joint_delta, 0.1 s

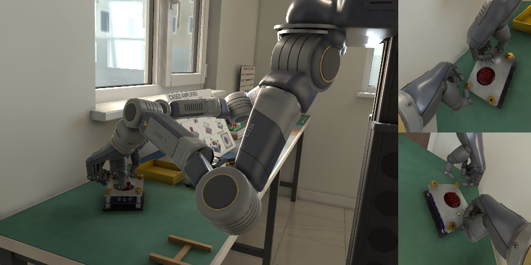R joints 2 59 -71 55 75 -47 -30, 553 129 37, 3 11 -99, 35 93 11, 0, tips 16 42 103, 20 51 105, 7 45 63, -10 43 56, -22 42 51. L joints 62 41 -76 100 30 -72 18, 517 235 59, 0 1 -100, -99 11 0, 13, tips 18 -27 106, 18 -67 107, 6 -43 74, -10 -40 66, -21 -39 60. Torso joints 538. Base. Camera 6 882 386, 38 -90 -21, -92 -40 5

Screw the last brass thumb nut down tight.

R495493496483498503490500t502504500i500494499m500499500r500500500l500500501 L518460467579426437583501t500500500i500500500m500500500r500500500l500500500 B500500500
